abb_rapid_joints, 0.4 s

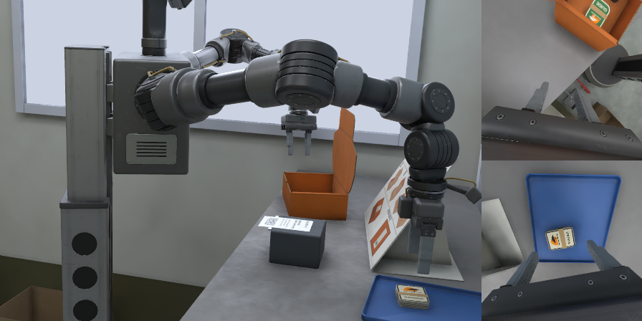R joints 116 52 -134 71 -73 22 121, 542 -561 94, 0 0 -100, -25 -97 0, 93. L joints 116 47 -124 99 -60 25 63, 533 326 109, 0 -28 -96, -98 -17 5, 50. Torso joints 691. Base. Camera 33 -1552 500, 16 96 -22, 99 -15 4
T_ROB_R: MoveAbsJ [115.8,51.7,-134.2,71.0,-72.9,22.4,121.2], vmax, fine, tool0;
T_ROB_R: g_MoveTo 93.3;
T_ROB_L: MoveAbsJ [115.5,47.4,-123.6,99.3,-59.9,24.6,63.4], vmax, fine, tool0;
T_ROB_L: g_MoveTo 50.3;
Set_torso [691.0];
Set_base [0.0,0.0,0.0];

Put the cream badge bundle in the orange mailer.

T_ROB_R: MoveAbsJ [112.3,52.2,-133.1,71.4,-70.5,20.7,123.2], vmax, fine, tool0;
T_ROB_L: MoveAbsJ [115.5,47.3,-123.6,99.2,-59.9,24.7,63.4], vmax, fine, tool0;
Set_base [0.1,0.0,0.0];
